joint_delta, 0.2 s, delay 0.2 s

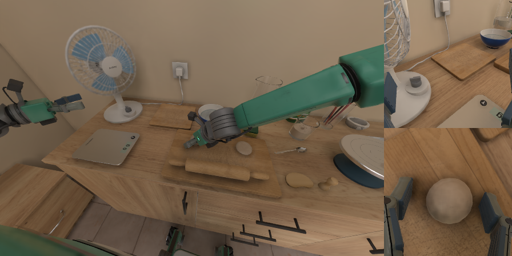R joints 112 1 55 104 65 31 69, 475 106 217, 35 46 -82, 80 -60 0, 78. L joints 152 34 -50 120 87 -90 28, 411 509 386, 82 -57 -7, -55 -82 19, 116. Torso joints 238. Base. Head 15 43. Camera 123 26 626, 71 19 -68, 26 -97 0

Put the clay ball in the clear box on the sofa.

R503501501503503500499462
